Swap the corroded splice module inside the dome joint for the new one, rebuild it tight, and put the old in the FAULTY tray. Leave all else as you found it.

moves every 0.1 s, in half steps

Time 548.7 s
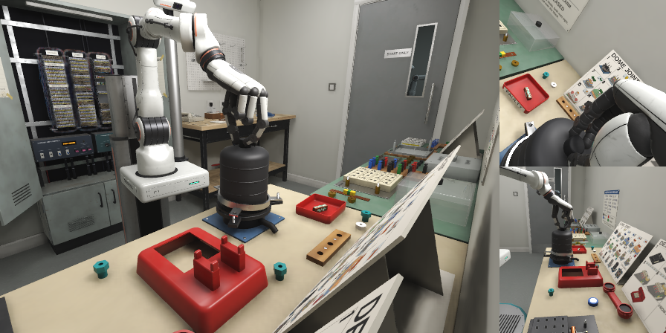C516 R497526415500600493590497458018t520540677i536582680m508576676r485561579l469560572e403448510

R497490501
R497482501
R497478501
R498478499
R498482499t501528492i494478491
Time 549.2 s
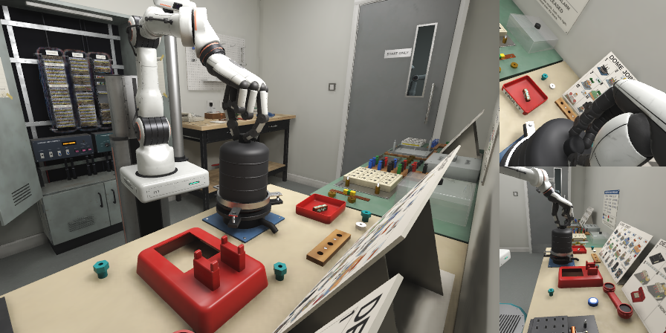C516 R497523415500600493590497458018t520540677i536582680m508576676r485561579l469560572e402448510

R497486501
R497488501
R498488504500502500500
R497492505500504500500
R497494505
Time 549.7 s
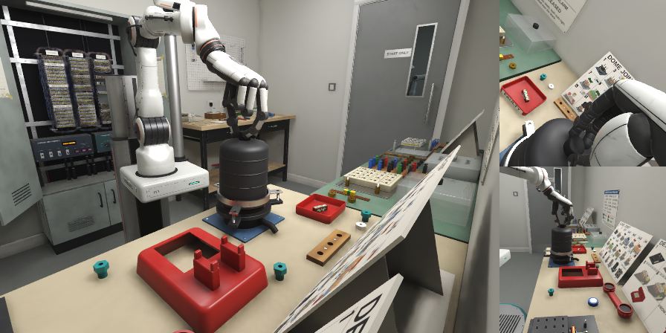C516 R497521415500600493590497456018t520539677i536582679m508576676r485561579l469560572e402448511

hold
hold
R498492499500502500500
R498490499t503529491m501492496
R498492499500502500500
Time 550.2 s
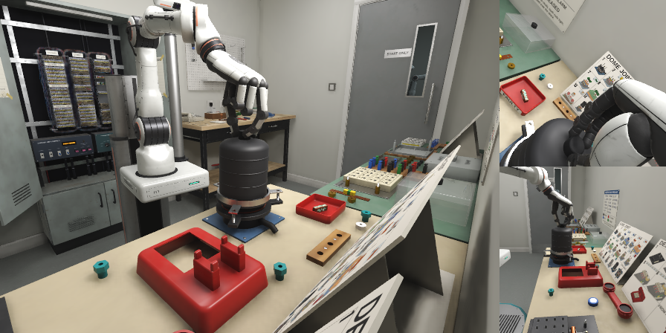C516 R497521415500600493589497455018t520539677i536582679m508576676r485561579l469560572e402448511

R498494499500504500500
Ri493478491m500493497
hold
hold
hold
hold
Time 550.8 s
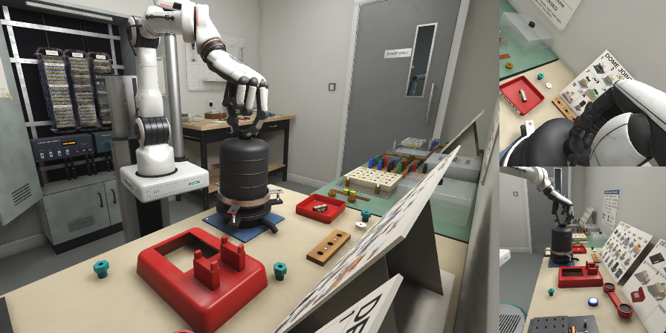C516 R497521415499600493589497454019t521539677i536582679m509577676r485561579l469560572e402448511

R496492503
hold
hold
hold
hold
R498494499502498501500
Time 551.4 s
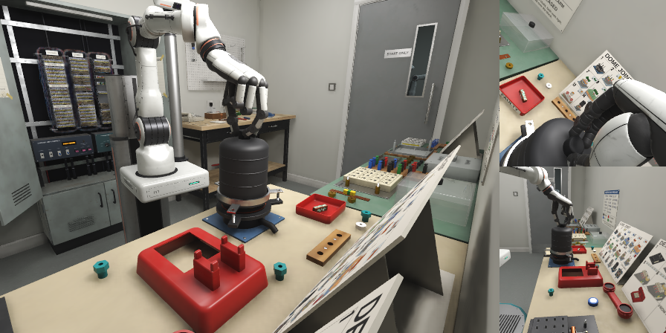C516 R497521415499600493589497454019t521539677i536582679m509577676r485561579l469560572e402448511

hold
R498496499500496500500
hold
hold
hold
R499496502
